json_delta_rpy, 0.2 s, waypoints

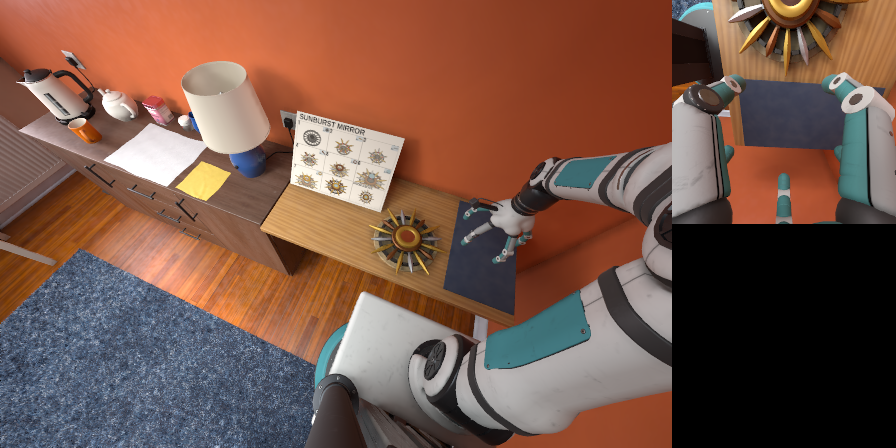R 481 -70 209, 0 0 -100, 65 -76 0, 140, tips 0 -78 147, 74 -24 147, 46 63 147, -46 63 147, -74 -24 147. Base. Camera 3 214 830, 46 20 -87, 40 -91 0

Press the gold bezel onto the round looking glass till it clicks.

{"done": true}
